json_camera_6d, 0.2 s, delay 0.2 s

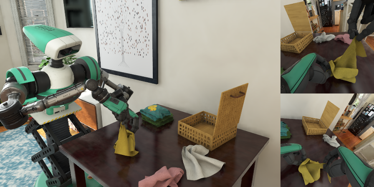R -85 128 1009, 8 87 49, 98 3 -21, 0, tips 17 41 123, 24 57 125, 6 54 124, -10 43 56, -22 42 51. L -58 202 1139, -13 98 -17, -95 -7 32, 0, tips 16 -43 122, 23 -56 125, 6 -55 124, -10 -43 56, -22 -42 51. Camera 1352, -3 -95 -32
{"right": {"position": [-0.085, 0.128, 1.009], "rotation": [0.195, -0.495, 0.847, 0.978, 0.030, -0.208], "gripper": 0.000, "thumb": [0.017, 0.041, 0.123], "index": [0.024, 0.057, 0.125], "middle": [0.006, 0.054, 0.124], "ring": [-0.010, 0.043, 0.056], "little": [-0.022, 0.042, 0.051]}, "left": {"position": [-0.058, 0.202, 1.139], "rotation": [-0.302, -0.200, -0.932, -0.945, -0.065, 0.320], "gripper": 0.000, "thumb": [0.016, -0.043, 0.122], "index": [0.023, -0.056, 0.125], "middle": [0.006, -0.055, 0.124], "ring": [-0.010, -0.043, 0.056], "little": [-0.022, -0.042, 0.051]}}

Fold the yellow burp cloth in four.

{"right": {"position": [-0.086, 0.112, 1.000], "rotation": [0.188, -0.466, 0.865, 0.980, 0.025, -0.199], "gripper": 0.000, "thumb": [0.017, 0.053, 0.118], "index": [0.022, 0.049, 0.122], "middle": [0.006, 0.049, 0.122], "ring": [-0.010, 0.044, 0.056], "little": [-0.021, 0.042, 0.051]}, "left": {"position": [-0.058, 0.203, 1.141], "rotation": [-0.307, -0.213, -0.928, -0.941, -0.079, 0.329], "gripper": 0.000, "thumb": [0.016, -0.053, 0.118], "index": [0.022, -0.050, 0.122], "middle": [0.006, -0.050, 0.121], "ring": [-0.010, -0.042, 0.057], "little": [-0.021, -0.042, 0.051]}}
